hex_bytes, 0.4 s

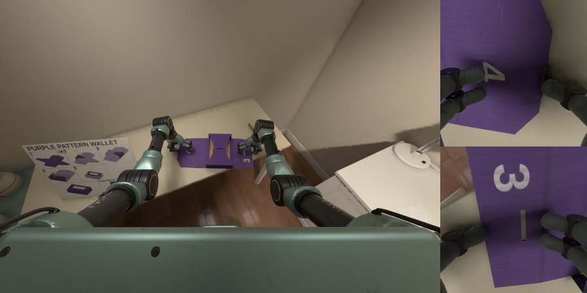R 160 754 447, -19 98 1, -98 -19 2, 54, tips 0 -36 134, 12 35 135, -12 35 135. L -221 747 457, 19 98 -1, -98 19 3, 56, tips 0 37 134, 12 -36 135, -12 -36 135. Base. Head 0 57. Camera 765, 0 84 54, 100 0 0

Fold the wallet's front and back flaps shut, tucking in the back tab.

8008008008008008009318008008008008008008008008008077B083F80080080090C800800800800800800800800800800800800800800
